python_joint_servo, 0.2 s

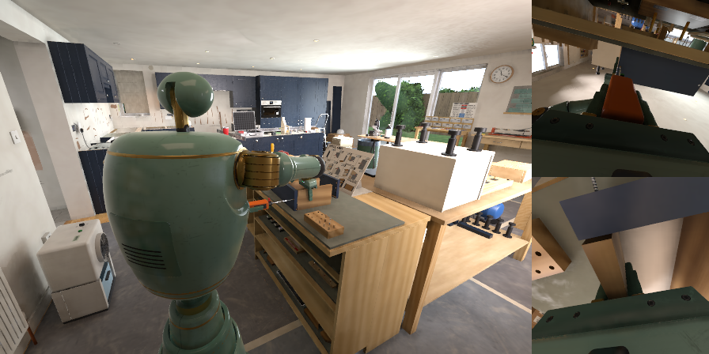R joints 84 29 -91 47 104 -90 -82, 635 -335 923, 10 -13 -99, 79 62 0, 18. L joints 51 21 -97 92 -65 -39 -45, 457 -101 927, 61 -79 1, 79 61 0, 42. Torso joints 366. Base. Camera -514 -424 1431, 91 27 -32, 28 -96 -1
right.servo_j([1.464, 0.504, -1.585, 0.812, 1.814, -1.563, -1.425])
right.gripper.move(0.018)
left.servo_j([0.898, 0.364, -1.695, 1.606, -1.129, -0.686, -0.783])
left.gripper.move(0.042)
torso.move(0.366)
base.move(0.000, 0.000, 0.000)

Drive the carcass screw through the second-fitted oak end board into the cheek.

right.servo_j([1.466, 0.511, -1.585, 0.833, 1.807, -1.556, -1.442])
right.gripper.move(0.001)
left.servo_j([0.899, 0.364, -1.694, 1.607, -1.130, -0.686, -0.782])
left.gripper.move(0.032)
